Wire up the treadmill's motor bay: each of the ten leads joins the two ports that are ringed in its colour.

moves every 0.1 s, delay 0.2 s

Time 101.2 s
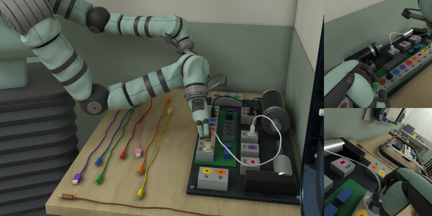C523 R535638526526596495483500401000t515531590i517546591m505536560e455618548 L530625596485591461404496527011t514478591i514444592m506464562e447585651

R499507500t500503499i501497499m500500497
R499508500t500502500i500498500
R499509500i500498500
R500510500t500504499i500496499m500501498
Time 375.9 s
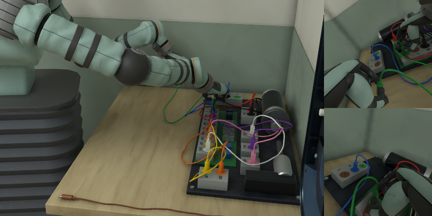C523 R547640598497588547600499509009t516524590i515554592m505537558e484581517 L521634623504597475402499482003t515473590i515453592m506462553e432619656

R498494501486500499500
R498496501491500500500
hold
hold
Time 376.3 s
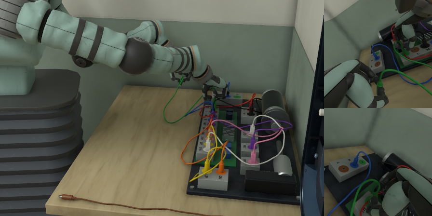C523 R547639598498596527600500509008t515525590i515554592m505536562e485577523 L521634623504597475402499482003t515473590i515453592m506462553e432619656

hold
hold
hold
R500498499
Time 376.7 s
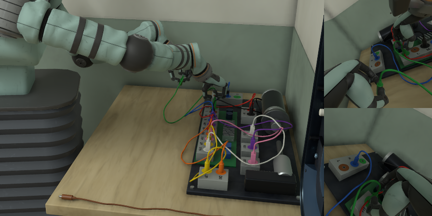C523 R547639598498597526600500509008t515525590i515554592m505536562e485577523 L521634623504597475402499482003t515473590i515453592m506462553e432619656

hold
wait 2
R498498500t500504500i501495500
R498498502
hold
